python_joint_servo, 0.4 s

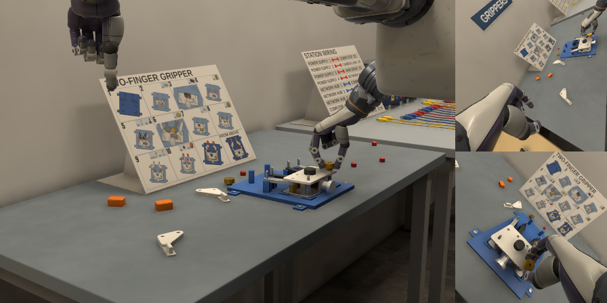R joints 49 53 -93 135 12 -70 75, 367 -123 868, -1 0 -100, 94 33 -1, 19, tips 14 30 125, 24 63 125, 6 64 125, -10 43 56, -22 41 51. L joints 82 115 -74 112 120 -68 -41, 337 501 1129, 0 -1 -100, -82 58 0, 17, tips 15 -25 124, 15 -70 126, 7 -44 74, -10 -40 66, -22 -39 59. Torso joints 758. Base. Camera -401 1024 1233, 67 -70 -24, -72 -69 -2
right.servo_j([0.853, 0.930, -1.617, 2.365, 0.207, -1.229, 1.301])
right.gripper.move(0.019)
right.move_thumb(0.014, 0.030, 0.125)
right.move_index(0.024, 0.063, 0.125)
right.move_middle(0.006, 0.064, 0.125)
right.move_ring(-0.010, 0.043, 0.056)
right.move_little(-0.022, 0.041, 0.051)
left.servo_j([1.436, 2.008, -1.289, 1.948, 2.098, -1.191, -0.712])
left.gripper.move(0.017)
left.move_thumb(0.015, -0.025, 0.124)
left.move_index(0.015, -0.070, 0.126)
left.move_middle(0.007, -0.044, 0.074)
left.move_ring(-0.010, -0.040, 0.066)
left.move_little(-0.022, -0.039, 0.059)
torso.move(0.758)
base.move(0.000, 0.000, 0.000)

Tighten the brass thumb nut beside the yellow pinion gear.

right.servo_j([0.711, 0.600, -1.479, 2.273, 0.176, -1.989, 1.958])
right.gripper.move(0.004)
right.move_thumb(0.017, 0.042, 0.121)
right.move_index(0.023, 0.059, 0.124)
right.move_middle(0.006, 0.059, 0.123)
right.move_ring(-0.011, 0.042, 0.057)
right.move_little(-0.021, 0.041, 0.052)
left.servo_j([1.436, 2.006, -1.287, 1.946, 2.097, -1.193, -0.710])
left.move_middle(0.006, -0.044, 0.074)
left.move_little(-0.021, -0.040, 0.059)
